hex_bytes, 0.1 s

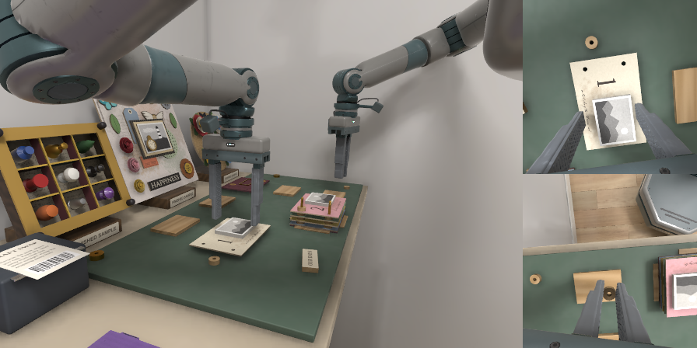R 239 199 927, 0 100 1, -56 0 -83, 19. L -47 234 637, 0 100 0, -93 0 36, 77. Base. Camera 295, 1 22 98, 100 -3 0

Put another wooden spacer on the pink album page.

7EB8F87F87F281260DE698007F97FC800800800651800800800
